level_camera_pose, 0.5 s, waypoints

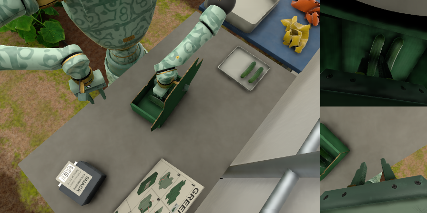R -242 667 295, 7 98 -16, -91 0 -42, 38. L 26 784 367, 0 100 0, -58 0 -82, 24. Base. Camera 813, 1 93 36, 100 -1 0
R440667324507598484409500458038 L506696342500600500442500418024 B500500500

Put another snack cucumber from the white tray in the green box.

L507697342500600499442500419034
